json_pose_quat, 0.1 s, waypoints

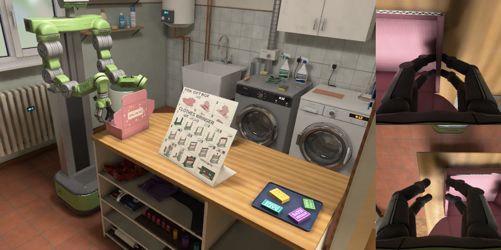R 512 -139 960, 1 0 -100, -3 100 0, 29, tips 18 -23 147, 18 22 147, -18 22 147, -18 -22 147. L 569 113 911, 0 0 -100, -3 100 0, 3, tips 19 10 145, 18 -9 145, -18 -9 144, -18 9 145. Base. Camera 1943 -1141 1739, -56 71 -43, 78 63 4
{"right": {"position": [0.512, -0.139, 0.960], "rotation": [0.006, -0.016, 1.000, 0.002], "gripper": 0.029, "thumb": [0.018, -0.023, 0.147], "index": [0.018, 0.022, 0.147], "middle": [-0.018, 0.022, 0.147], "ring": [-0.018, -0.022, 0.147]}, "left": {"position": [0.569, 0.113, 0.911], "rotation": [0.002, -0.014, 1.000, -0.001], "gripper": 0.003, "thumb": [0.019, 0.010, 0.145], "index": [0.018, -0.009, 0.145], "middle": [-0.018, -0.009, 0.144], "ring": [-0.018, 0.009, 0.145]}, "base": [0.000, 0.000, 0.000]}

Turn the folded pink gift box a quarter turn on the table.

{"right": {"position": [0.490, -0.155, 0.959], "rotation": [0.003, -0.020, 1.000, 0.001], "gripper": 0.038, "thumb": [0.018, -0.028, 0.147], "index": [0.018, 0.029, 0.147], "middle": [-0.018, 0.029, 0.147], "ring": [-0.018, -0.029, 0.147]}, "left": {"position": [0.579, 0.114, 0.911], "rotation": [0.001, -0.008, 1.000, -0.001], "gripper": 0.000, "thumb": [0.019, -0.017, 0.127], "index": [0.018, 0.029, 0.117], "middle": [-0.018, 0.027, 0.118], "ring": [-0.018, -0.029, 0.116]}, "base": [0.001, 0.000, 0.000]}
